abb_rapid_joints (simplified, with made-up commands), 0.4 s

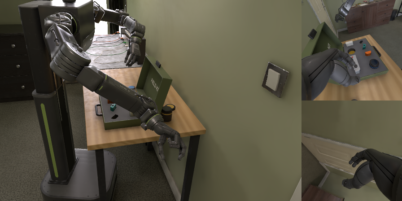R joints 85 67 -123 89 6 -56 53, 540 -550 922, 8 -82 -57, 100 8 1, 44, tips 12 11 105, 20 68 105, 6 67 106, -9 34 55, -18 32 49. L joints 58 64 -73 134 95 -58 8, 303 102 1000, -45 -11 -88, -44 89 11, 30, tips 13 -18 105, 20 -61 105, 5 -61 106, -8 -34 55, -18 -33 50. Torso joints 784. Base. Camera 477 -1175 1485, -2 87 -49, 100 5 4
T_ROB_R: MoveAbsJ [84.5,67.4,-123.3,89.4,6.1,-55.8,53.2], v10, fine, tool0;
T_ROB_R: g_MoveTo 43.5;
T_ROB_R: Set_thumb [12.1,11.4,104.6];
T_ROB_R: Set_index [19.8,67.6,105.4];
T_ROB_R: Set_middle [5.7,67.4,105.6];
T_ROB_R: Set_ring [-8.7,34.0,55.3];
T_ROB_R: Set_little [-18.3,32.3,49.5];
T_ROB_L: MoveAbsJ [58.5,63.8,-73.2,133.7,94.7,-57.7,8.4], v10, fine, tool0;
T_ROB_L: g_MoveTo 30.1;
T_ROB_L: Set_thumb [12.9,-18.1,104.7];
T_ROB_L: Set_index [19.7,-61.0,105.3];
T_ROB_L: Set_middle [4.8,-60.6,105.7];
T_ROB_L: Set_ring [-8.3,-33.8,55.5];
T_ROB_L: Set_little [-18.0,-33.0,50.0];
Set_torso [783.7];
Set_base [0.0,0.0,0.0];

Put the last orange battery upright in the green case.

T_ROB_R: MoveAbsJ [84.4,67.2,-123.3,89.1,6.1,-55.7,53.3], v10, fine, tool0;
T_ROB_R: Set_thumb [12.2,11.5,104.6];
T_ROB_R: Set_index [19.6,68.4,105.4];
T_ROB_R: Set_middle [5.6,68.2,105.6];
T_ROB_R: Set_ring [-8.8,34.1,54.7];
T_ROB_R: Set_little [-17.4,32.2,49.0];
T_ROB_L: MoveAbsJ [47.8,67.3,-71.8,105.6,125.4,-59.3,-27.7], v300, fine, tool0;
T_ROB_L: Set_thumb [13.0,-17.8,104.7];
T_ROB_L: Set_index [20.0,-61.0,105.5];
T_ROB_L: Set_middle [4.8,-60.1,105.6];
T_ROB_L: Set_ring [-8.3,-33.7,55.6];
T_ROB_L: Set_little [-18.2,-32.3,49.6];
Set_base [-0.1,0.0,0.0];
